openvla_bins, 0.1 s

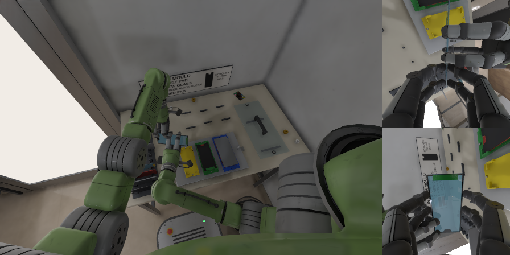R -73 61 771, 8 -63 77, -4 77 63, 63, tips 18 -40 147, 18 39 147, -18 40 146, -18 -39 146. L -131 31 760, -3 80 60, -9 60 -80, 0, tips 18 9 145, 18 -8 145, -18 -8 145, -18 8 145. Base. Head -15 58. Camera 826, 0 -53 -85

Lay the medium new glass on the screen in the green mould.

128 128 128 128 128 128 97 128 128 128 128 128 128 128 128 128 128 128 128 128 127 126 128 128 128 14 128 131 129 128 124 129 128 124 129 128 132 128 128 128 128 128 128
